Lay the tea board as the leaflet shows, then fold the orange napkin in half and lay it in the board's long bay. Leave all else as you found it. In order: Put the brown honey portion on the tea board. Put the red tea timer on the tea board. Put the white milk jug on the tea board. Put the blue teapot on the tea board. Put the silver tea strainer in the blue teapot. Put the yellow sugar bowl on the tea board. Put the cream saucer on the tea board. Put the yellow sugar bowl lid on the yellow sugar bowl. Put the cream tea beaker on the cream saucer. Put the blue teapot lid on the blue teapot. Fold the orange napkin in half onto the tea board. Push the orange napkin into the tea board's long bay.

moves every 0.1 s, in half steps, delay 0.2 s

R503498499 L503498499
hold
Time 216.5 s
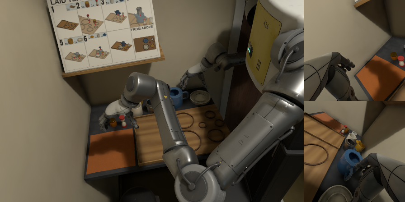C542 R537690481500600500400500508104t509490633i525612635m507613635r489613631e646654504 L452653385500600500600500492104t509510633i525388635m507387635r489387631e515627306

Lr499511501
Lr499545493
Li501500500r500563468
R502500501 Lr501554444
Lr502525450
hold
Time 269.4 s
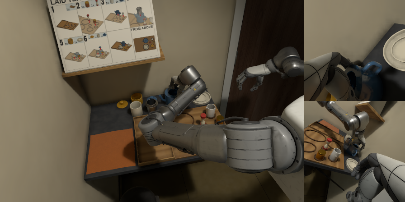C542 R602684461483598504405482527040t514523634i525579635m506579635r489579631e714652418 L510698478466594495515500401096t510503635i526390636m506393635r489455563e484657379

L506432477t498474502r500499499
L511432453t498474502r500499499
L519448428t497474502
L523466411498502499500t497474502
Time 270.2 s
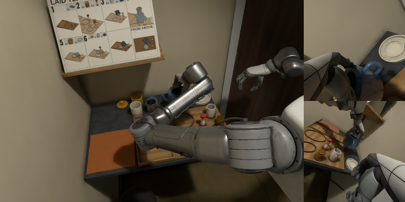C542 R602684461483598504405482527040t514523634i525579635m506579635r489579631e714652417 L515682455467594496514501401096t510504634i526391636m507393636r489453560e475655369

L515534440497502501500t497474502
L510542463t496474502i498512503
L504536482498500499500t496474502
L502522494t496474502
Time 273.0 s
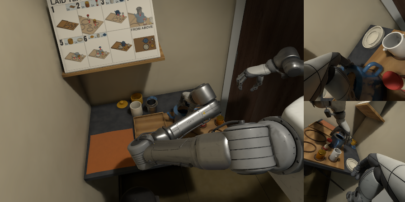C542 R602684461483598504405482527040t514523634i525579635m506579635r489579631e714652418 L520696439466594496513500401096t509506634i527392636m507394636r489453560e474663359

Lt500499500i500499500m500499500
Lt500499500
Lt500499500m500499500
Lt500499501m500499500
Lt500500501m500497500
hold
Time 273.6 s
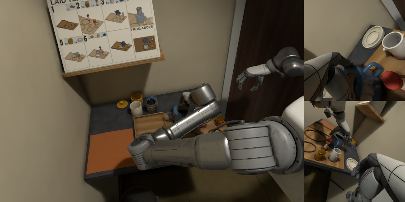C542 R602684461483598504405482527040t514523634i525579635m506579635r489579631e714652418 L520696439466594496513500401101t509509633i527390636m507393636r489453560e474663359

L501496498
L501484498t501496501e497488510
L498468499t500497501i498498500m500499499r500503511
L494448500t500499500m500503499
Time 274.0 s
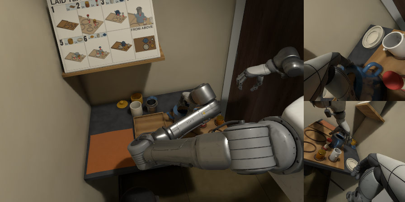C542 R602684461483598504405483527040t514523634i525579635m506579635r489579631e714652418 L520695439466594495513500401104t509511633i527390636m507390636r489453560e474662359

L488436505501500496500i499497499m500506499
L471444512500500494500m500509500r500500503
L453462522501500490500t500501500m500510500
L433486533502498486500t500501500m500511500
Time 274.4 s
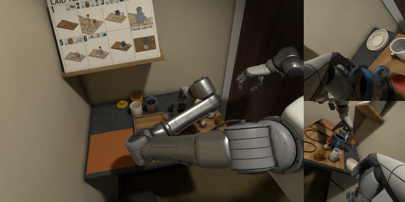C542 R602684461483598504405482527040t514523634i525579635m506579635r489579631e714652418 L518684441468595496513500401102t509509633i525387635m507394635r489456571e471657361

L418504539503498484500t501490502i500505502m500501500r500500499
L411512541504498482500t501496501i500502501m500501500r501500500e470478463
L409512542504498480500t501495500i500505500m500502500
L409512542504500482500t501496500i500506500r500500501
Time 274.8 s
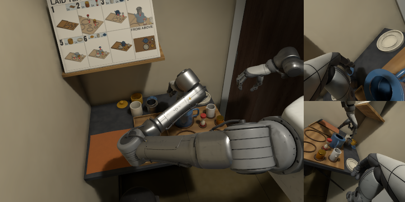C542 R602684461483598504405482527040t514523634i525579635m506579635r489579631e714652418 L503682448478597496514499401092t509505634i525390636m507403635r489456571e465652355

L411514542506500483500t501492500i500509500m500503500
L415512542506498483500t502490500i500510500
L421512537505498485500t501491500i500510500
L440508529504498489500t500496500i500501500m500504500r500500499
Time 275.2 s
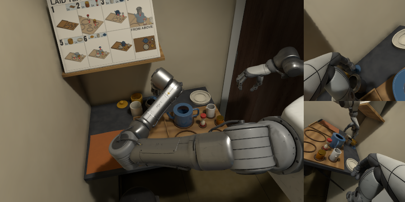C542 R602684461483598504405482527040t514523634i525579635m506579635r489579631e714652418 L484686458492600498514499401080t511498634i525399636m507406635r489456571e462648351

L460506519502498492500t500501500i500498500m500501500r500501500
L480502508503500497500t500499500i500501500r500501500
Lt500498500i500501500m500500499r500500501
Lt500490500i500504500m500504499r500499498
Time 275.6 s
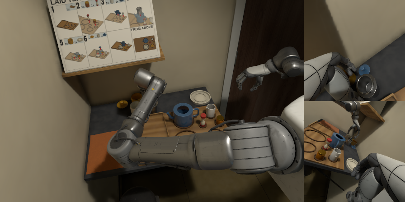C542 R602684461483598504405483527040t514523634i525579635m506579635r489579631e714652418 L472688464500600499515499401072t511493634i525402636m507408635r489457571e461647352

Lt500499500i500500499m500499500r500499500
Li500498500
L501500498i500501500
L503500499
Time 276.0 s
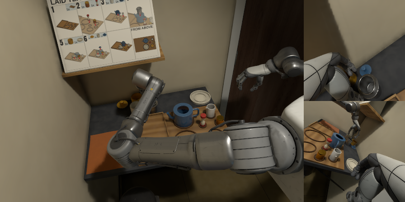C542 R602684461483598504405483527040t514523634i525579635m506579635r489579631e714652418 L472688464500600500515500401065t512488634i525405635m507409635r489456571e461647352

L503500499
hold
hold
L515510499
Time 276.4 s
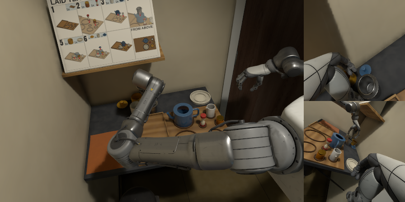C542 R602684461483598504405483527040t514523634i525579635m506579635r489579631e714652418 L472688464500600500515500401068t512491634i525407636m507407635r489456571e461648352

L529522501
L525530502
L515532501t500499500m500502500
L507528498m500501500
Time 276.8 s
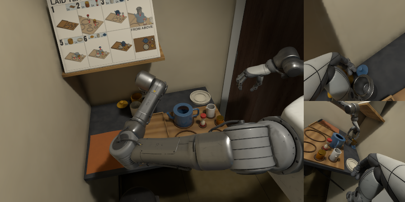C542 R602684461483598504405483527040t514523634i525579635m506579635r489579631e714652418 L476692465500600500515500401068t512491634i525407636m507407635r489456571e463651352

L501518496t500493500i500503500m500504500r500500498
L501508498t500499500i500502500m500501500r500501500
Lt500496500i500502500m500503500
Lt500502500m500499500r500500501
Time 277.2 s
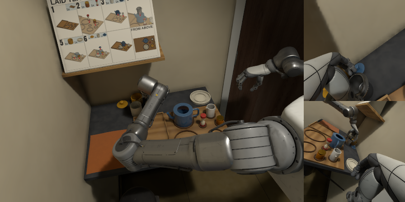C542 R602684461483598504405483527040t514523634i525579635m506579635r489579631e714652418 L477697465500600500515500401062t512487634i525409636m507410635r489456570e464653352

Lt500500499m500502500
Lt501497500i500504500m500505500
Lt501496500
Lt501495500i500504500m500505500
Lt500501500i500505500m500500499
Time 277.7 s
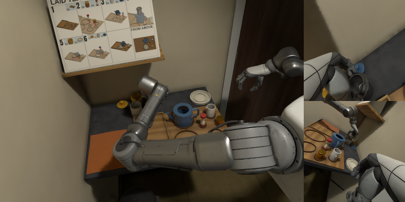C542 R602684461483598504405483527040t514523634i525579635m506579635r489579631e714652418 L477697465500600500515500401057t513486634i525412636m507413635r489456571e465653352

Lt500501500i500505500
Li500505500
Li500506500m500500501
Li500506500m500499501
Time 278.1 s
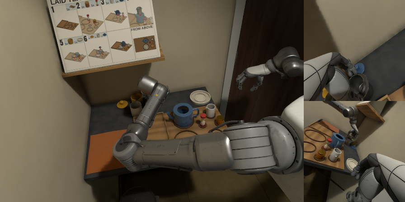C542 R602684461483598504405483527040t514523634i525579635m506579635r489579631e714652418 L477697465500600500515500401055t513486634i525417636m507412635r489456571e465653352

Lt500497500i500502500m500500501
Lt501490499i500504499m500504499r500500498
Lt501483498i499507498m500507498r500500497
Lt501482497i499509498m500508498r500500497
Lt501482497i499512498m500509498r500500497
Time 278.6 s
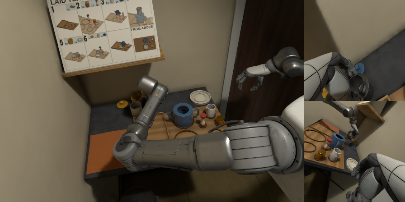C542 R602684461483598504405483527040t514523634i525579635m506579635r489579631e714652418 L477697465500600500515500401053t513485634i526418636m507413635r489456570e464653352

Lt501483497r500500497
Lt501483498r500500497
Lt501483498r500500497
Lt501483498r500499497
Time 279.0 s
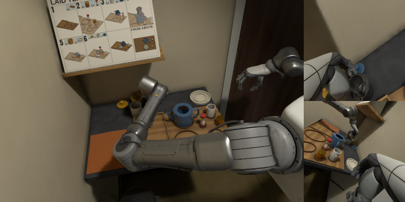C542 R602684461483598504405483527040t514523634i525579635m506579635r489579631e714652418 L477697465500600500515500401052t513484634i526418636m507413635r489456566e465653352

Lt501482497r500499497
L501498496t501482497r500499497
L501496496t501482497r500499498
Lt501482498
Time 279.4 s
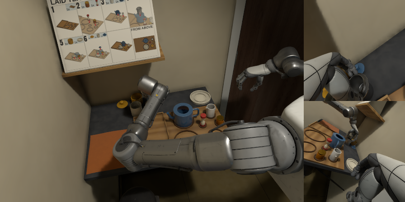C542 R602684461483598504405483527040t514523634i525579635m506579635r489579631e714652418 L477697465500600500515500401052t513484634i526418636m507413635r489455563e464653352

Lt501482498r500498499
Lt501482498
Lt501482497
L501488498t501482497
L501472496t501482497
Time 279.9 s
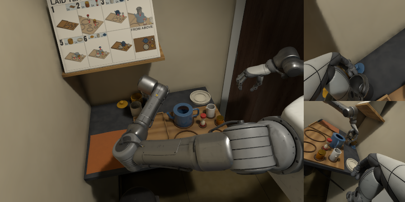C542 R602684461483598504405483527040t514523634i525579635m506579635r489579631e714652418 L477697465500600500515500401052t513484634i526418636m507413635r489453560e464653352

L502458486500504500500t501482497
L500452468500510500500t501482497
L500452443500518500500t501482497
L501458418498524499500t501482497
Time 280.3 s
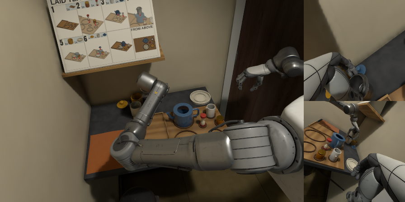C542 R602684462483598504405483527040t514523634i525579635m506579635r489579631e714652418 L477689462500600500511500401052t513484634i526418636m507413635r489453560e461649350

L502462404498530499500t501482497
L502464398498534499500t501482497e460438409
L509462402499534497500t501482498e466432416
L520460414499536497500t501482498e475432429
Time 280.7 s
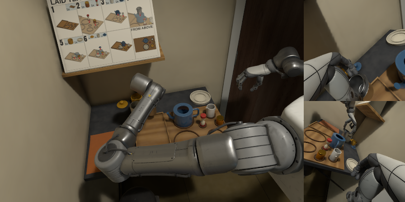C542 R602684461483598504405482527040t514523634i525579635m506579635r489579631e714652417 L477681443499600500490500400052t513484634i526418636m507413635r489453560e453639332

L531460430498538499500t501482497e483438450
L541460450498538499500t501482497
L554460471499536497500t501482497
L566458490499536497500t501482497
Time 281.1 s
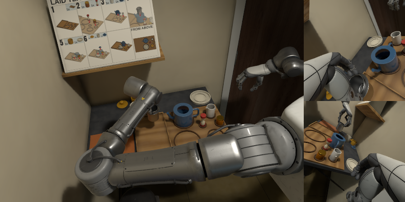C542 R602684461483598504405483527040t514523634i525579635m506579635r489579631e714652418 L483673428499600500464500407052t513484634i526418636m507413635r489453560e449625320

L577460508498536499500t501482497
L587460524498536499500t501482497
L591462536501536498500t501482497
L591464542501534498500t501482498
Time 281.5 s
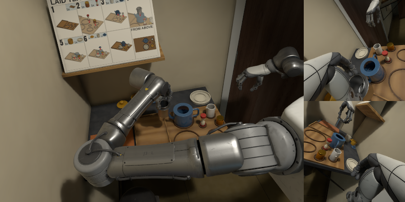C542 R602684461483598504405483527040t514523634i525579635m506579635r489579631e714652418 L499665429499600500440499420052t513484634i526418636m507413635r489453560e449625330

L582470539500528500500t501482498
L566482530500522500500t501482497
L544506519501516498500t501482497
L525532508501508498500t501482497
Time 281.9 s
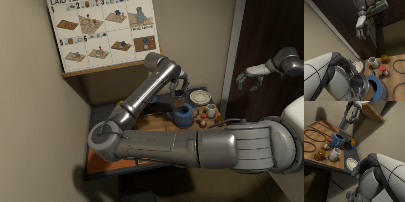C542 R602684462483598504405483527040t514523634i525579635m506579635r489579631e714652418 L516659438499600500424499435052t513484634i526419636m507413635r489453560e454628349

L508546501t501482497
L501540498t501482497
L501524498t501482497
Lt501482497
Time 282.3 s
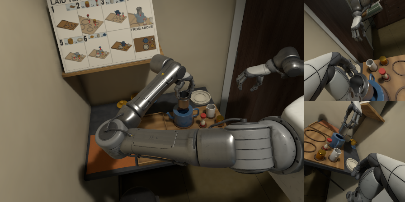C542 R602684461483598504405483527040t514523634i525579635m506579635r489579631e714652418 L519667439500600500422500437052t513484634i526418636m507413635r489453560e456633350

L503500499t501482498
L501498498t501482498
Lt501482497
Lt501482497
Lt501482497
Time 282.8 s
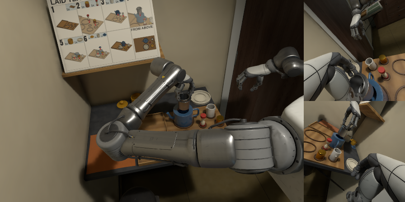C542 R602684461483598504405483527040t514523634i525579635m506579635r489579631e714652418 L519669439500600500422500437052t513484634i526418636m507413635r489453560e456634350

L497502495t501482497
L496508494t501482497
L495516496t501482497
L499522497t501482497
L501522498t501482498
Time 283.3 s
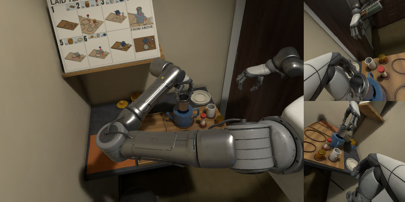C542 R602684461483598504405483527040t514523634i525579635m506579635r489579631e714652418 L518670439500600500422500437052t513484634i526418636m507413635r489453560e456635349

L501518498t501482498
Lt501482498
L501500496t501482497
Lt501482497
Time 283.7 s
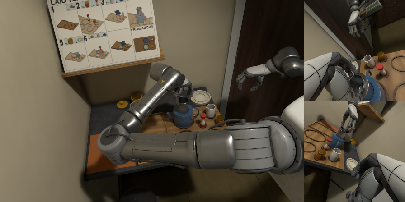C542 R602684461483598504405483527040t514523634i525579635m506579635r489579631e714652418 L518675439500600500422500437052t513484634i526419636m507413635r489453560e456637348

Lt501482497
L501500498t501482497
L501516498t501482497
L501532498t501482497
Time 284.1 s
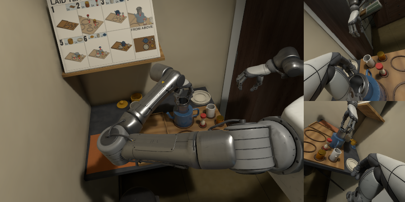C542 R602684461483598504405483527040t514523634i525579635m506579635r489579631e714652418 L518675438500600500422500437052t513484634i526418636m507413635r489453560e456637348

L501544498t501482497
L501548498t501482498
L503538499t501482498
L501522496t501482498
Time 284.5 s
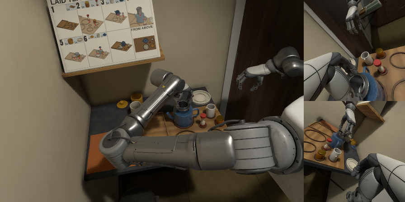C542 R602684461483598504405483527040t514523634i525579635m506579635r489579631e714652418 L518684439500600500422500437052t513484634i526418636m507413635r489453560e457642347

L501508496t501482497i498511498
Lt501482497
L501498498t502482497
Lt501482497
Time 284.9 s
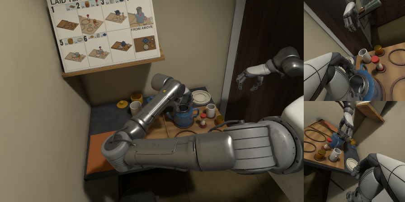C542 R602684461483598504405483527040t514523634i525579635m506579635r489579631e714652418 L518687438500600500422500437052t513484634i526418636m507413635r489453560e458644347

Lt501482497
Lt501482497
Lt501491499i499506499m500504499
Lt500500501i500499500m500501500
Lt500501500m500499500
Li500499500
Lt500500499i500499500m500498500
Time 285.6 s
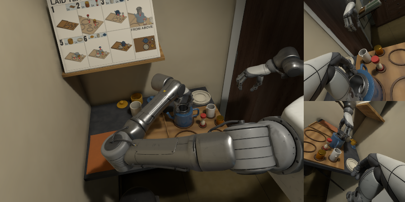C542 R602684461483598504405483527040t514523634i525579635m506579635r489579631e714652418 L518687438500600500422500437054t513486634i526418636m507413635r489453560e458644347

Lt500501500i500498500m500498500
Lt499505500i500495500m500495500
Li500492500r500502505
Lt500503500m500498500
Lr500501506
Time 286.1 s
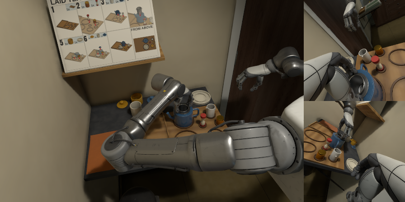C542 R602684461483598504405483527040t514523634i525579635m506579635r489579631e714652418 L518687438500600500422500437063t512489634i526412636m507408635r489454561e458644347

L501492498t500502500i500497500m500499500r500501506
L500478500t499505500i500494500m500495500r500501505
L495472503500496500500t499508500i500491500m500492500r500501504
L491476508499490497500t499507500m500492500r500501502
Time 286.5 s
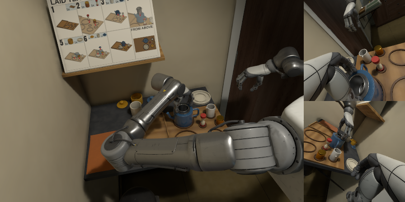C542 R602684461483598504405483527040t514523634i525579635m506579635r489579631e714652418 L518685439500600500422500437069t512492634i526406636m507406635r489456569e458643347

L486482512497482495500t499505500
L477486518497476495500m500498500
L470492522497470495500
L469496526498466493500
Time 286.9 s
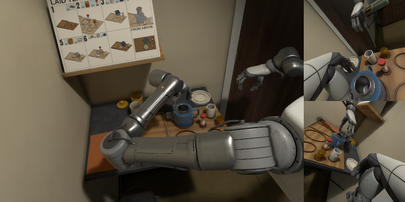C542 R602684461483598504405483527040t514523634i525579635m506579635r489579631e714652418 L515681442503600498430501428084t510499634i526400636m507399635r489457571e457641347

L469498526498466493500
L467500523498464493500
L468502521500464494500
L469504519502464494500
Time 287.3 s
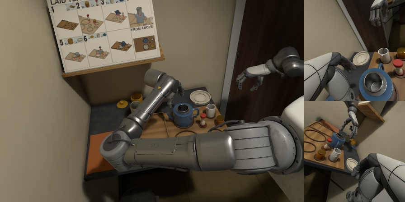C542 R602684461483598504405483527040t514523634i525579635m506579635r489579631e714652418 L508681447509600497452502413084t510499634i526400636m507399635r489457571e457643346

L471506518500464494500
L471506518499464496500
L472508516501464496500
L472510514501464496500
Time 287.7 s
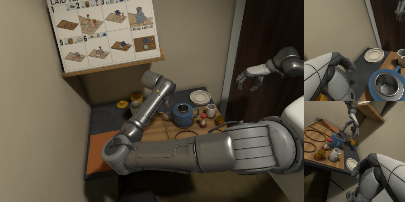C542 R602684461483598504405483527040t514523634i525579635m506579635r489579631e714652418 L501683452514599500477504403084t510499634i526400636m507399635r489457571e459646345

L472510514501464496500
L472510514502464494500
L472512514502464494500
L472510514503464497500
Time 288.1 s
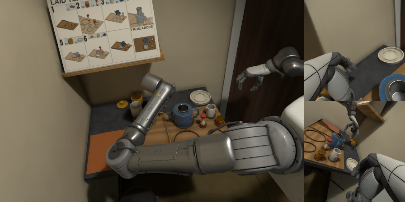C542 R602684461483598504405483527040t514523634i525579635m506579635r489579631e714652418 L495685456518598505505505400084t510499634i526400636m507399635r489457571e461652344

L472512514503464499500
L471512512501464496500
L473512512501464496500
L472512514503464497500
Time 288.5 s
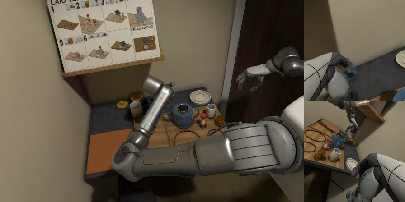C542 R602684461483598504405483527040t514523634i525579635m506579635r489579631e714652418 L488688460519597511532505405084t510499634i526400636m507399635r489457571e465658345

L470510514503464499500
L470510514501464498500
L470510514503464497500
L470510515503464497500
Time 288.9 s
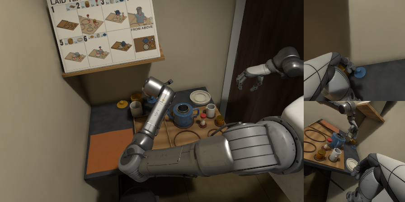C542 R602684461483598504405483527040t514523634i525579635m506579635r489579631e714652418 L481691463518597518557505418084t510499634i526400636m507399635r489457571e469664348

L470510515503464499500
L467508517503464499500e521508532
L467504517503464499500
L467502519501464496500
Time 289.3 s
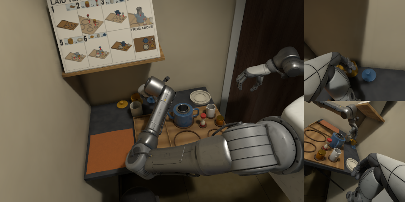C542 R602684461483598504405483527040t514523634i525579635m506579635r489579631e714652418 L474693467514596524577504436084t510499634i526400636m507399635r489457571e474667352

L465502518501464496500
L464500520503464497500
L462498521503464499500
L461496523503462499500
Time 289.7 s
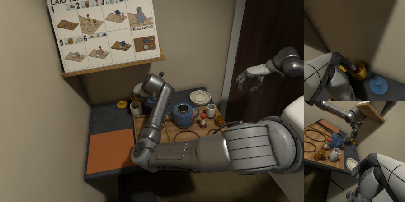C542 R602684461483598504405483527040t514523634i525579635m506579635r489579631e714652418 L466694472511595529591502460084t510499634i526400636m507399635r489457571e479668360

L462496521503464497500
L462494521503466497500
L467492519503470499500
L477494513502478501500
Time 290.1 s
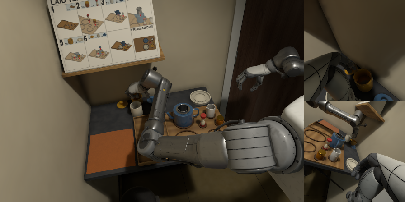C542 R602684461483598504405483527040t514523634i525579635m506579635r489579631e714652418 L457693477505594533599500486084t510499634i526400636m507399635r489457571e484666370

L485496506502486501500
L496496501
hold
L501498498
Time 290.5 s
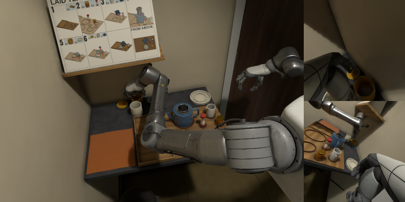C542 R602684461483598504405483527040t514523634i525579635m506579635r489579631e714652417 L453693480501594534600500497084t510499634i526400636m507399635r489457571e486664374

hold
L500502506
L500510521
L501522528
L501534521e515490524
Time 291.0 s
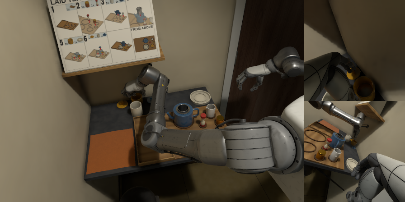C542 R602684461483598504405483527040t514523634i525579635m506579635r489579631e714652417 L453694481501594534600500497084t510499634i526400636m507399635r489457571e488663376

L501542511
L499538502
L501530498t500497500i500502500m500504500
L499518497t501496500i500504500m500505500
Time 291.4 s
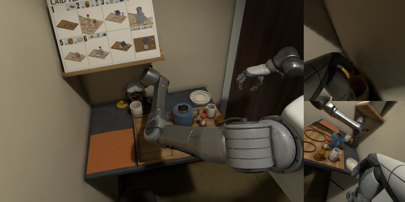C542 R602684462483598504405483527040t514523634i525579635m506579635r489579631e714652417 L453702486501594534600500497084t510499634i526400636m507399635r489457571e490663379

L501510498t500499500i499500500m500501500
Lt500495500i500502500m500502500r500500499
Lt500499500i500501500m500501500r500499500
Lt500498500i500501500r500499500
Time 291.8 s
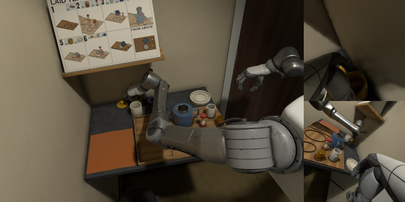C542 R602684461483598504405483527040t514523634i525579635m506579635r489579631e714652417 L453706486501594534600500497079t511497634i525401636m507402635r489457571e491664379

Lt500493500i500503500m500504500r500500499
Lt500498500i500502500m500503500r500501500
Lt501496500i500504500m500505500
Lt501496500i500504500m500505500r500500501
